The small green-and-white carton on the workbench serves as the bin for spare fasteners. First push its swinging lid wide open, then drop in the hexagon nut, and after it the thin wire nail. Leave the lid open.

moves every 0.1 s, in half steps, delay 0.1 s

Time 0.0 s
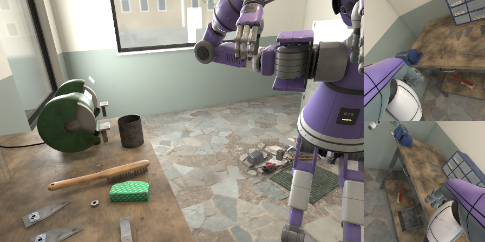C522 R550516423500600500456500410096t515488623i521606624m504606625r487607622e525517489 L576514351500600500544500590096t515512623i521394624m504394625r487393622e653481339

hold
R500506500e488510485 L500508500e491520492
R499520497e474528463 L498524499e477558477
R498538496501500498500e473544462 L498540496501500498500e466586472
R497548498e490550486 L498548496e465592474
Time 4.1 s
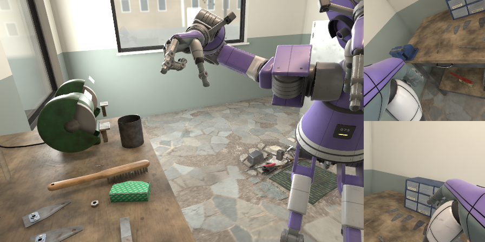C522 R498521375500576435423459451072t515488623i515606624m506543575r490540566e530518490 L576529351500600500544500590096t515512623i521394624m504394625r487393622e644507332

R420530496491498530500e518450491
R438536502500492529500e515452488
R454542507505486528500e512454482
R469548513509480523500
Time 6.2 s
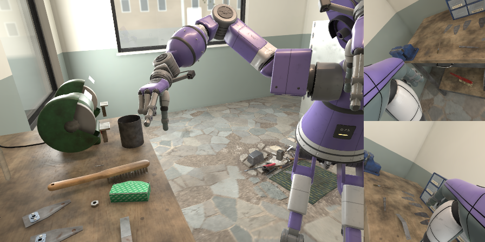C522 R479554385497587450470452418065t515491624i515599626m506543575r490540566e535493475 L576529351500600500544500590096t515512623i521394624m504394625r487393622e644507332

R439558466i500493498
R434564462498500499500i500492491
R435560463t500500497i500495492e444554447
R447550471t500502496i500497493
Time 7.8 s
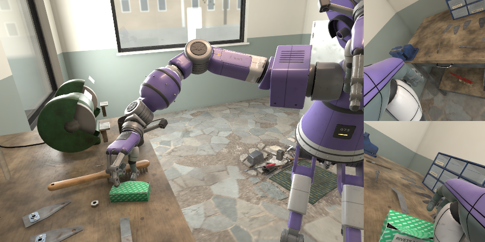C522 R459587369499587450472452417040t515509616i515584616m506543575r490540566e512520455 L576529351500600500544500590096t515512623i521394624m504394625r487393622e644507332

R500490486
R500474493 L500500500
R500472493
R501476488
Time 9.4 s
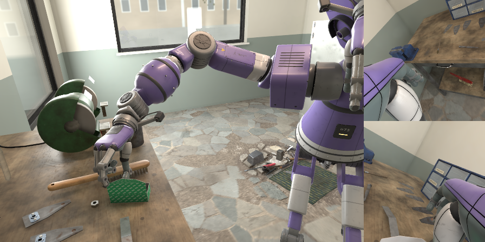C522 R459575355499587450473452417040t515509616i515584616m506543575r490540566e512514444 L576529351500600500544500590096t515512623i521394624m504394625r487393622e644507332

R499504480
R501506481
R500510483
R500512483
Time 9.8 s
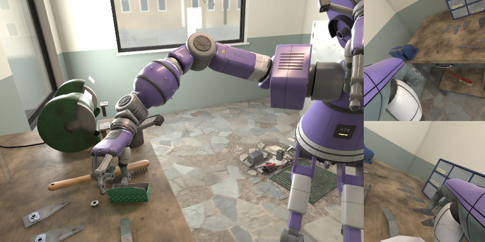C522 R459576350499587450473452417040t515509616i515584616m506543575r490540566e512515440 L576529351500600500544500590096t515512623i521394624m504394625r487393622e644507332

R498514484
R499514487
R501514488
R500506493
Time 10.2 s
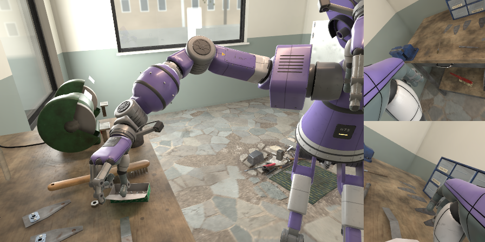C522 R459579347499587450473452417040t515509616i515584616m506543575r490540566e511517437 L576529351500600500544500590096t515512623i521394624m504394625r487393622e644507332

R497476505502500501500
R492452519504502501500
R479468527516506498500
R461496532528512497500
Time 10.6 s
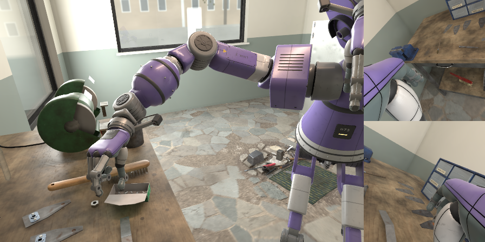C522 R457573349498588453472454416040t515509616i515584616m506543575r490540566e512514437 L576529351500600500544500590096t515512623i521394624m504394625r487393622e644507332

R451518529534514496500
R448528530536516498500
R450532531536516498500
R451530529534514496500
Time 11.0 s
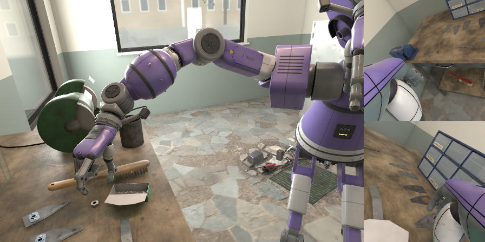C522 R447578357497597476461477411040t515509616i515584616m506543575r490540566e515510424 L576529351500600500544500590096t515512623i521394624m504394625r487393622e644507332

R454528525532514495500
R460524519527512496500
R478514511516506498500
hold
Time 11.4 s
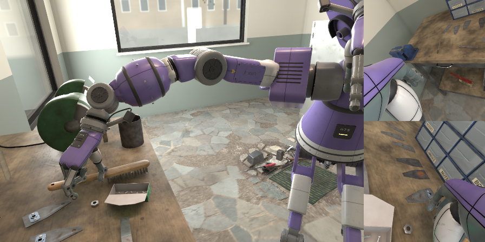C522 R438584363499600498453498412040t515509616i515584616m506543575r490540566e515522412 L576529351500600500544500590096t515512623i521394624m504394625r487393622e644507332

hold
hold
R498502499t500503496i501497496
R502510497501488506500t501509491i502492491
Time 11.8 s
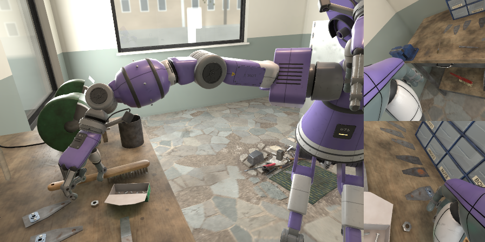C522 R437584363499600499453498412040t515509615i515584616m506543575r490540566e514524412 L576529351500600500544500590096t515512623i521394624m504394625r487393622e644507332

R505518496502476511500t502512492i502488492
R504520493504472512500t501511495i501489496
R504522493504472512500t501507498i500494499
R507524493501472513500t500503498i500497498m500500499
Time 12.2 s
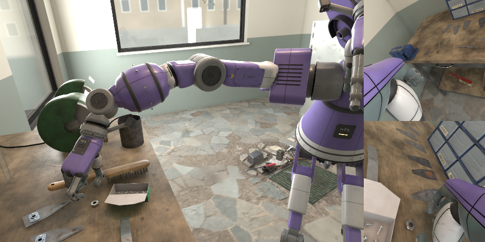C522 R438587362491600500469497405020t516522607i517571608m506543575r490540566e514526412 L576529351500600500544500590096t515512623i521394624m504394625r487393622e644507332

R507522493501472513500t500497500i500498500m500500499
R506522495503478509500t500499500m500501500
R502524497503486507500t501503501m500500501
R501522498t501506499i501494498m500500499r500500499
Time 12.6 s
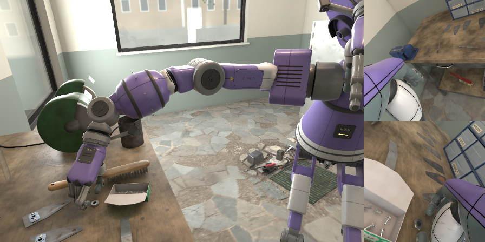C522 R439592361483599500487497401019t517522606i517569608m506544574r490540566e513529412 L576529351500600500544500590096t515512623i521394624m504394625r487393622e644507332

R500518500500498500500t500501500i500499500m500499500r500500501
R500512500t500502499i501497499r500500501
R500508500t500500501i500502501m500500501
R500506500
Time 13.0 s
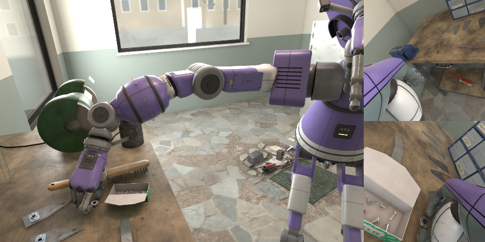C522 R439596361483598499489497401013t517526606i518566607m506543574r490540566e513532412 L576529351500600500544500590096t515512623i521394624m504394625r487393622e644507332

R500504500i499502501
R500506500t500499500i499502500
hold
Ri499502501
Rt500499501
hold
Ri499502501
Rt501501501i500499501
R500504500t501504501i501496501
hold
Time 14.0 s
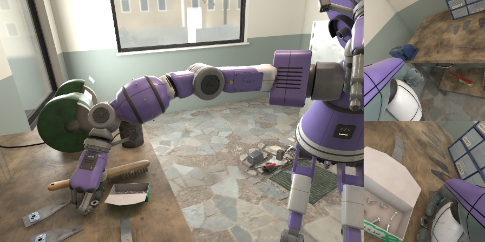C522 R439596360482598499489497401014t517526606i517567607m506543574r490540567e513532412 L576529351500600500544500590096t515512623i521394624m504394625r487393622e644507332

Rt500504500i500495500
R500504500t500503500i500495500
Ri500495500
Rt500502500i500495500
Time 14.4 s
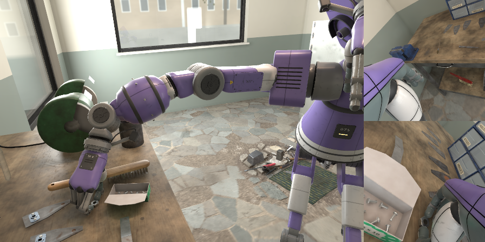C522 R439596360483598499489497401007t517530606i518562608m506543574r490540567e513532412 L576529351500600500544500590096t515512623i521394624m504394625r487393622e644507332

Ri500500501
Rt500500499i500499499m500500499r500500499
R499502502t501502498i501497498m500500497r500500497
hold
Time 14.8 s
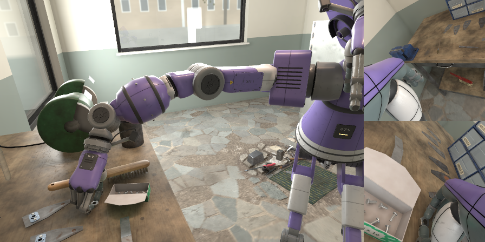C522 R439596360483598499489497401005t517531606i518560608m506543574r490540566e513532412 L576529351500600500544500590096t515512623i521394624m504394625r487393622e644507332

Rt501503499i501496499m500500497r500500497
Rm500500497r500500497
Rm500500497r500500497
R500502500t499500500i500498500m500500497r500500497
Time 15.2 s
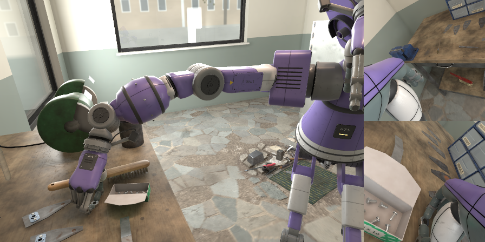C522 R439596360483598499489497401004t518532606i519560607m506543570r490540562e513532412 L576529351500600500544500590096t515512623i521394624m504394625r487393622e644507332

R500498500m500501498r500501498
R500492500
R500480500t500501499r500501500
R506460502500498500500
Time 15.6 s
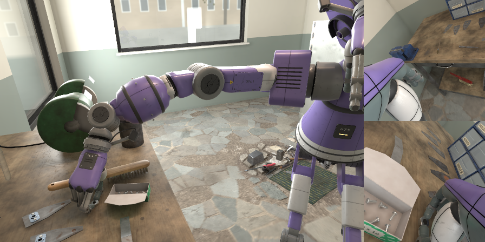C522 R439595361483598499489497401005t517532606i518560608m506544567r490541559e513532412 L576529351500600500544500590096t515512623i521394624m504394625r487393622e644507332

R517444504501496496500
R540438513501488488500
R561448520502482482500
R571480524504480481500
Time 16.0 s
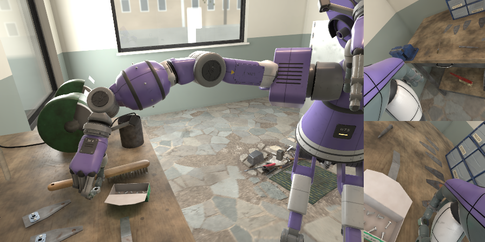C522 R443584362487599499493498400005t518532606i518560608m506544567r490541560e514521414 L576529351500600500544500590096t515512623i521394624m504394625r487393622e644507332

R567516522504480481500
R543538512503486485500i500497498m500500501
R517542504t500502499i500496498
R503526502m500500499
